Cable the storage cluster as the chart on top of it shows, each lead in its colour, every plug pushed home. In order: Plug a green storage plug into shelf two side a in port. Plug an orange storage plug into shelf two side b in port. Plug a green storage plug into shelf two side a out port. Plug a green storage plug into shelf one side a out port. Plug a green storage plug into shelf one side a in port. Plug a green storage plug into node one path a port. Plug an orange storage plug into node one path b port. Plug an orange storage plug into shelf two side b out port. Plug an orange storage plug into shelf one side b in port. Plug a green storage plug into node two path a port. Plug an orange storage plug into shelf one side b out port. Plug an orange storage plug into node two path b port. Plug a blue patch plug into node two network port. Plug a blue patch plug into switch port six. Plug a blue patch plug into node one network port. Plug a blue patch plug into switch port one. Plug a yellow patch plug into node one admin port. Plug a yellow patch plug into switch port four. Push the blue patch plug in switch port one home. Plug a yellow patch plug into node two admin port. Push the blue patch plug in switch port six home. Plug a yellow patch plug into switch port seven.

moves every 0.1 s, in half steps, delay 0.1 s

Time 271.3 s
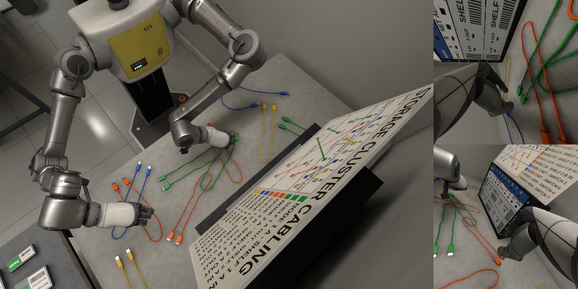C568 R439692269525597504597475494014t515529634i516572636m507547580r489543572e346700308 L507722350532571563411500546014t515471634i516428635m507453580r489457571e522642387

L521530538t501488497i502512497m500500497r500499498e496472502
L525538546498500500500t500499500i500501500m500499500r500499500e496474502
L525540544t500492498i501507498m500500499r500500499e498482502
L521538536t499506502i499494502m500500502r500501501e500500500
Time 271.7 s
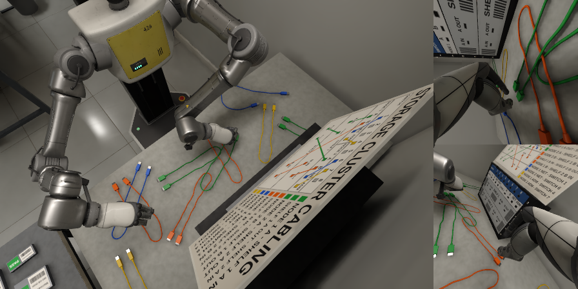C568 R439692269525597504597475494014t515529634i516572636m507547580r489543572e346700308 L512729357533571563411500546002t516463632i518436634m507453578r489456570e522637388

L510530518i499496501e502516498
L500522504r500500501
L496512494
L492504488
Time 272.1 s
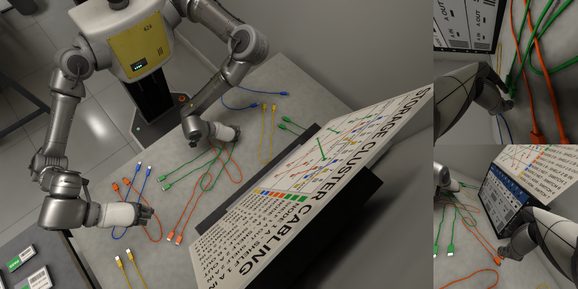C568 R439692269525597504597475494014t515529634i516572636m507547580r489543572e346700308 L514736361533571563411500546010t515468634i517431635m507453580r489457571e522638387

L490502484
L490504482i500498501
L492504484i500498501
L492504488
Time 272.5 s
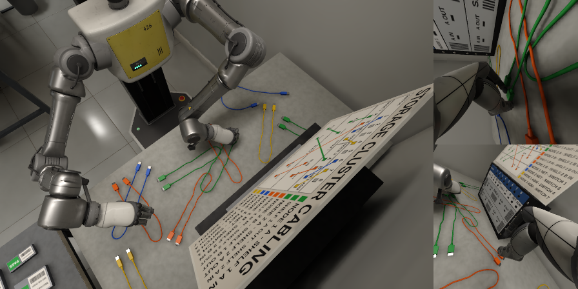C568 R439692269525597504597475494014t515529634i516572636m507547580r489543572e346700308 L513736358533571563411501545011t515469634i516430635m507453580r489456571e520640386

L494504492i500499500
hold
hold
hold
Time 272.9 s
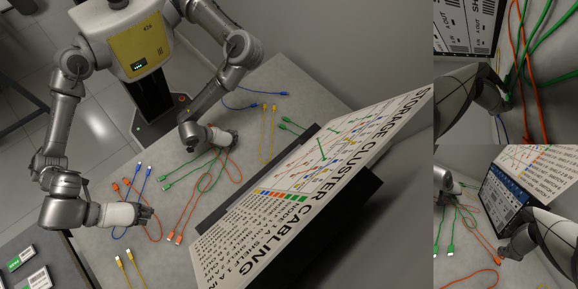C568 R439692269525597504597475494014t515529634i516572636m507547580r489543572e346700308 L512736356533571562411501545012t515469634i516429636m507453580r489456571e518640385

Lt500498500i500502500
Lt501495500i501506500
Lt501495500
Lt501495500i501507500
Lt501495500i501507500
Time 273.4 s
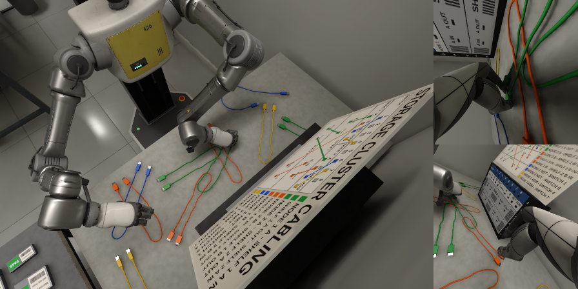C568 R439692269525597504597475494014t515529634i516572636m507547580r489543572e346700308 L512736356533571562411501545007t516465634i516432636m507453580r489456571e519640385

Lt500495499i501508498m500500499
Lt501485494i503518493m500500497r500500497
Lt503475490i505526488m500500496
L498502504t503473489i505526488r500500497
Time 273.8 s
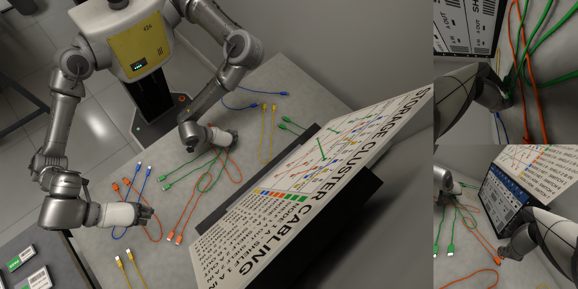C568 R439692269525597504597475494014t515529634i516572636m507547580r489543572e346700308 L512736356533571562411501546004t516464635i517435636m507453579r489456571e519640385

L498490502t503473489i505526489m500500497r500500497e486480494
L500478502t503473489m500500497r500500497e480460494
L500468502t503473489m500500497r500500497e486464498
L500470504t502480493i504519493m500500497r500500497e494474502
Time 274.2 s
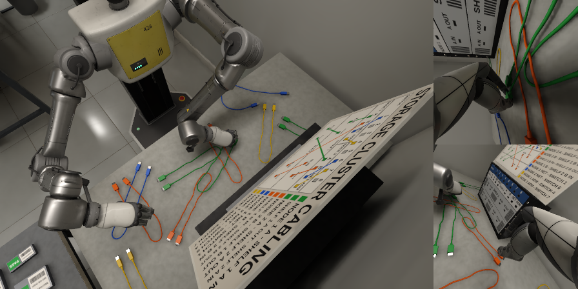C568 R439692268525597504597475494014t515529634i516572636m507547580r489543572e346700308 L512734356533571562411501546003t516463634i517436635m507452575r489456567e516636384

L500482504t501488496i502512496m500500497r500499497e500492502
Lt501488496m500500497r500499497
Lt501488497m500500497r500499497
Lt501488497m500500497r500499498
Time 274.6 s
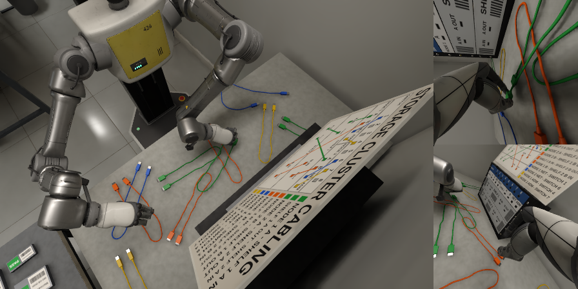C568 R439692269525597504597475494014t515529634i516572636m507547580r489543572e346700308 L512731356532571563411500546004t516464634i517435636m507452572r489456563e516632385

L500496502t501485495i502514495m500500497
L500480502500502500500t502483495i503516495m500499498r500498499
L502462502500504500500t502483494
L506462498500514500500t502484494i503516494
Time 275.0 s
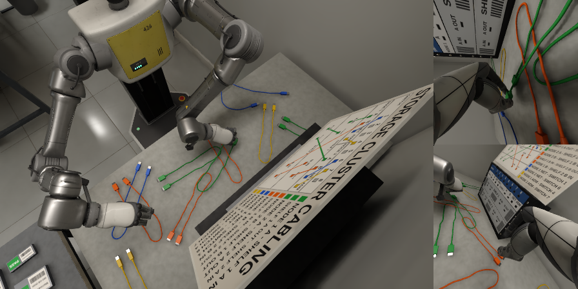C568 R439692269525597504597475494014t515529634i516572636m507547580r489543572e346700308 L512729356533571563411500546004t516464634i517435636m507452568r489454561e516631385

L514468494500528498500t502484495i502517494
L522474488500546498500t502485495
L530478484500558498500t502482494i502518493e520464528
L534480484500566498500t502478492i503521491e531464538
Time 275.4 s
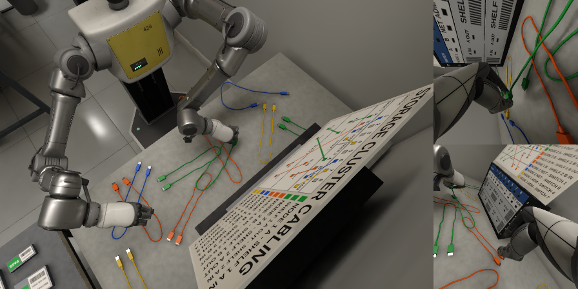C568 R439692269525597504597475494014t515529634i516572636m507547580r489543572e346700308 L515722354546570555423501564004t516464634i517435636m507451568r489453560e518624389

L538482483500568498500t503475491i504524490e539470545
L538488483498570498500t503472489i505527488e553482555
L538494485498570498500t504469487i506530486e585514577
L540498485498570500500t505466484i507533483e607544600
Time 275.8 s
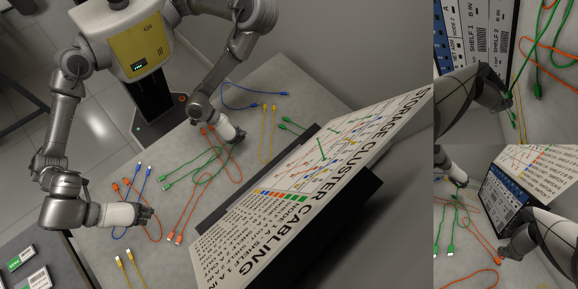C568 R439692269525597504597475494014t515529634i516572636m507547580r489543572e346700308 L523718348568569526463502593004t516463634i517435635m507451568r489453560e526617398

L544502485498570500500t504466484e614560622
L544502485496570498500t505466485e604570633
L546504485494570498500t505467485e588572639
L548506485494572500500t505467485e566558633
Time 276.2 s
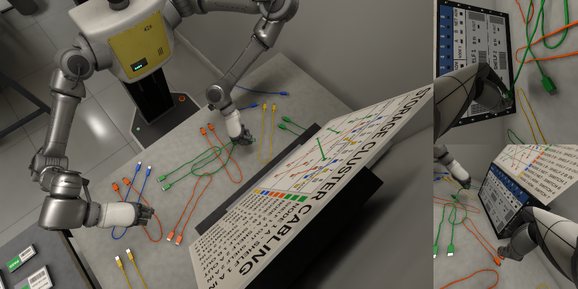C568 R439692269525597504597475494014t515529634i516572636m507547580r489543572e346700308 L532718342572568488514502599003t516463634i517435635m507451568r489453560e548628422

L548510483496572500500t505466485
L546512485496568500500t505466485
L546514483498560500500t505466485
L552514475498542500500t505467484
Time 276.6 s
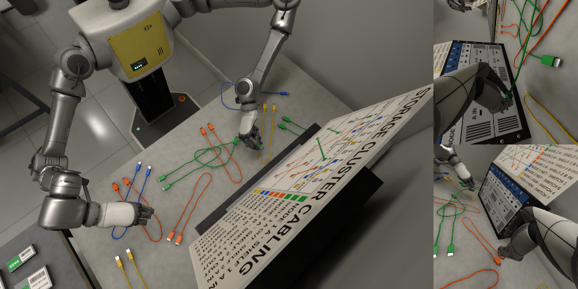C568 R439692269525597504597475494014t515529634i516572636m507547580r489543572e346700309 L541720336555567449565505576003t516463634i517435635m507451568r489453560e560643450

L554514465500526502500t505467484
L544510465500512502500t505467485
L530504470t505467485
L514500484t504470487i506531486
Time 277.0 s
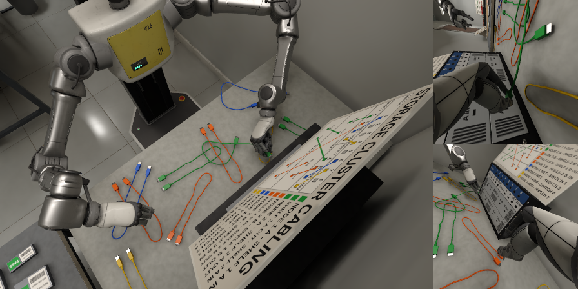C568 R439692269525597504597475494014t515529634i516572636m507547580r489543572e346700308 L550723329545567441577504564003t516463634i517435635m507451568r489453560e561655452

L504498496t503478492i504523491m500500499r500500499
Lt502485495i503516494
Lt502485495
Lt502485495
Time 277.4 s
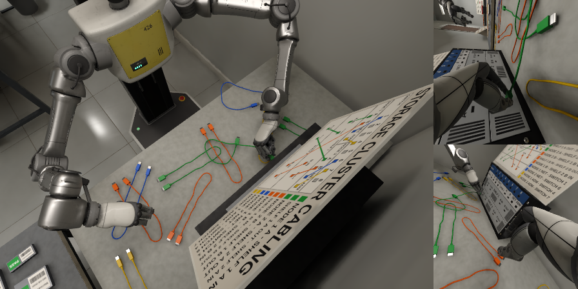C568 R439692269525597504597475494014t515529634i516572636m507547580r489543572e346700308 L552723327545567441577505564004t516463634i517435636m507451567r489453560e561657451

Lt502484495
L504498498502502502500
L508498492504504502500
L510498490
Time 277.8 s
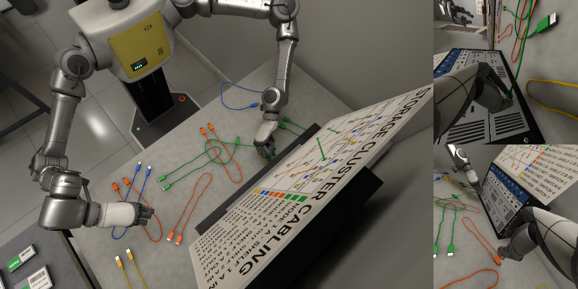C568 R439692269525597504597475494014t515529634i516572636m507547580r489543572e346700308 L552723327544567441577505563004t516463634i517435635m507451567r489453559e561657451

L508498490
L506498492
L506498494
L506500496500500500500t503482494i503518494r500500501
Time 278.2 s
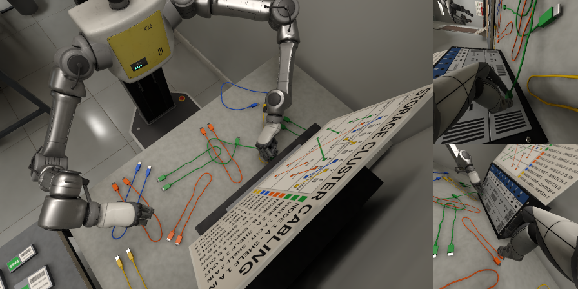C568 R439692269525597504597475494014t515529634i516572636m507547580r489543572e346700308 L554723324543568441578504562004t516463634i517435635m507451567r489453559e561658449

L504500498t503478492i503521492m500500501
Lt503475490i503524490
Lt504472489i504528488
Lt505469487i506530486
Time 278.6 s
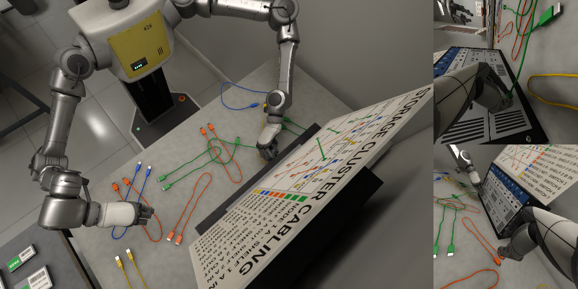C568 R439692269525597504597475494014t515529634i516572636m507547580r489543572e346700308 L554723324543569441578504562004t516463634i517435635m507451568r489453560e560659448

Lt505466485i507533484
L504498498t505466485
L508500496t505467485
L510500492t505467485
L512500490t505467485
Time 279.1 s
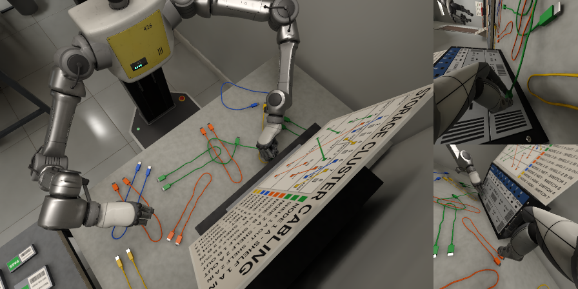C568 R439692269525597504597475494014t515529634i516572636m507547580r489543572e346700308 L554724324543569441578504562003t516462634i517435635m507451568r489453560e560659448

L514500488t505467485
L514502490t505467485
L512500490t504467485i507534483
Lt504468485
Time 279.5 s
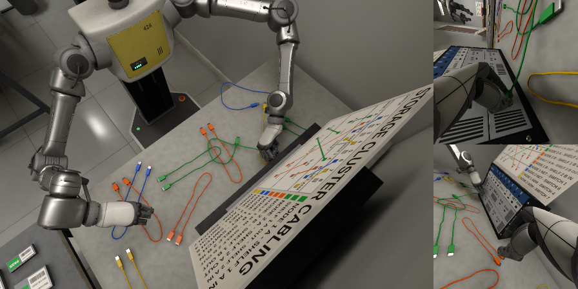C568 R439692269525597504597475494014t515529634i516572636m507547580r489543572e346700308 L555724323543569441578504562003t517462634i517435635m507451568r489453560e560660447

Lt504467485
Lt504467485
L510500488t504468485
L508500486t504467485
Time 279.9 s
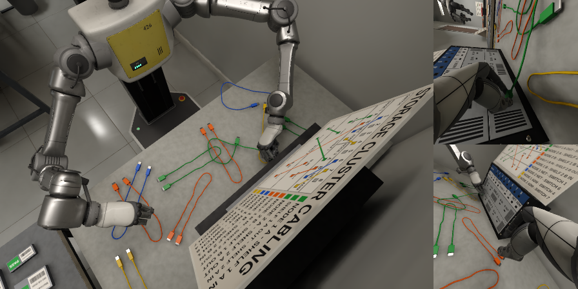C568 R439692269525597504597475494014t515529634i516572636m507547580r489543572e346700308 L555724323543569441578504562003t516462634i517435635m507451568r489453560e560660447

L510496488t504467485
L514494492t504467485
L516498494t504467485
L514504494t504467485
